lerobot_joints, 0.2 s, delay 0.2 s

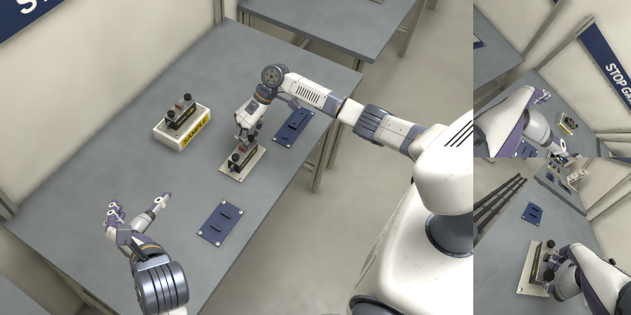R joints 40 34 -22 62 75 -83 -73, 603 -317 81, 0 -1 -100, 30 95 -1, 27, tips 15 26 124, 24 68 125, 6 68 125, -10 40 66, -22 39 59. L joints 35 41 -7 127 54 -78 114, 554 181 442, 40 -88 -25, -79 -47 39, 96, tips 15 12 123, 21 -106 124, 4 -106 125, -13 -107 122, -28 -104 102. Torso joints 834. Camera 168 422 1175, 32 -48 -82, -84 -55 0
{"right_j1.pos": 39.5, "right_j2.pos": 34.3, "right_j3.pos": -22.2, "right_j4.pos": 62.2, "right_j5.pos": 74.8, "right_j6.pos": -83.0, "right_j7.pos": -72.7, "right_grip.pos": 28, "right_thumb_x.pos": 14.8, "right_thumb_y.pos": 25.7, "right_thumb_z.pos": 124.1, "right_index_x.pos": 24.2, "right_index_y.pos": 67.9, "right_index_z.pos": 124.9, "right_middle_x.pos": 6.1, "right_middle_y.pos": 67.9, "right_middle_z.pos": 125.5, "right_ring_x.pos": -9.8, "right_ring_y.pos": 40.4, "right_ring_z.pos": 66.0, "right_little_x.pos": -21.5, "right_little_y.pos": 39.4, "right_little_z.pos": 59.4, "left_j1.pos": 35.0, "left_j2.pos": 41.2, "left_j3.pos": -7.2, "left_j4.pos": 127.4, "left_j5.pos": 54.1, "left_j6.pos": -78.4, "left_j7.pos": 113.6, "left_grip.pos": 100, "left_thumb_x.pos": 15.0, "left_thumb_y.pos": 12.0, "left_thumb_z.pos": 123.1, "left_index_x.pos": 21.1, "left_index_y.pos": -105.6, "left_index_z.pos": 124.2, "left_middle_x.pos": 4.0, "left_middle_y.pos": -106.2, "left_middle_z.pos": 125.3, "left_ring_x.pos": -12.6, "left_ring_y.pos": -106.9, "left_ring_z.pos": 121.5, "left_little_x.pos": -28.2, "left_little_y.pos": -104.4, "left_little_z.pos": 102.2, "t1.pos": 834.3}

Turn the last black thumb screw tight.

{"right_j1.pos": 45.0, "right_j2.pos": 32.2, "right_j3.pos": -24.8, "right_j4.pos": 53.4, "right_j5.pos": 76.9, "right_j6.pos": -89.5, "right_j7.pos": -86.7, "right_grip.pos": 29, "right_thumb_x.pos": 15.0, "right_thumb_y.pos": 25.1, "right_thumb_z.pos": 123.9, "right_index_x.pos": 24.2, "right_index_y.pos": 68.0, "right_index_z.pos": 124.9, "right_middle_x.pos": 6.1, "right_middle_y.pos": 67.9, "right_middle_z.pos": 125.5, "right_ring_x.pos": -9.8, "right_ring_y.pos": 40.5, "right_ring_z.pos": 66.2, "right_little_x.pos": -20.8, "right_little_y.pos": 38.9, "right_little_z.pos": 59.4, "left_j1.pos": 35.0, "left_j2.pos": 41.2, "left_j3.pos": -7.2, "left_j4.pos": 127.3, "left_j5.pos": 54.2, "left_j6.pos": -78.4, "left_j7.pos": 113.6, "left_grip.pos": 100, "left_thumb_x.pos": 15.0, "left_thumb_y.pos": 12.0, "left_thumb_z.pos": 123.1, "left_index_x.pos": 21.1, "left_index_y.pos": -105.6, "left_index_z.pos": 124.2, "left_middle_x.pos": 4.0, "left_middle_y.pos": -106.2, "left_middle_z.pos": 125.3, "left_ring_x.pos": -12.6, "left_ring_y.pos": -106.9, "left_ring_z.pos": 121.5, "left_little_x.pos": -28.2, "left_little_y.pos": -104.4, "left_little_z.pos": 102.2, "t1.pos": 834.3}
